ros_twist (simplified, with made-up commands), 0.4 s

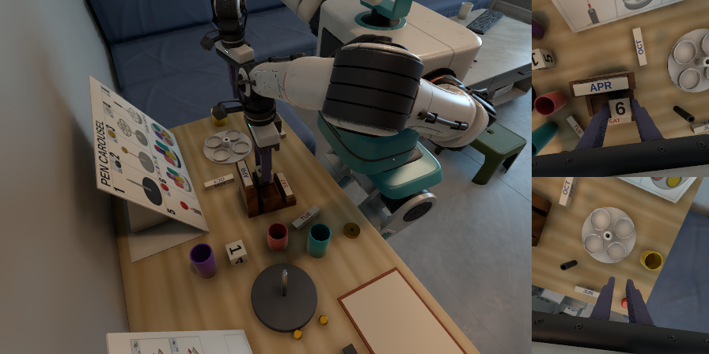R 330 -250 888, 0 0 -100, 31 -95 0, 23. L 351 35 849, 0 -1 -100, -3 -100 1, 45. Base. Camera 493 527 1404, -19 -63 -75, -94 33 -4

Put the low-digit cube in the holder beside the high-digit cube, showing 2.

right_twist: {linear: {x: 0.000, y: 0.000, z: 0.000}, angular: {x: 0.00, y: 0.00, z: 0.00}}
right_gripper: {position: 0.023}
left_twist: {linear: {x: 0.037, y: 0.051, z: 0.164}, angular: {x: 0.00, y: 0.00, z: 0.48}}
left_gripper: {position: 0.050}
cmd_vel: {linear: {x: 0.000, y: 0.000}, angular: {z: 0.000}}
